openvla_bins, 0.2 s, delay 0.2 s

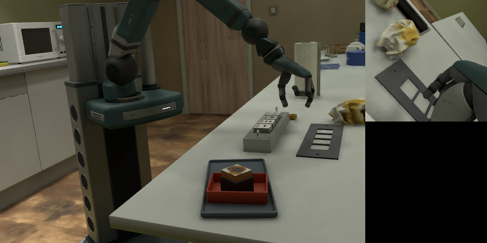R 327 -54 1059, 5 98 20, 93 2 -36, 29, tips 15 16 124, 15 77 125, 6 43 74. Base. Camera 318, -8 -97 -24

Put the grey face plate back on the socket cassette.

131 138 110 127 131 130 77 128 128 128 128 128 128 128 128 128 128 128 128
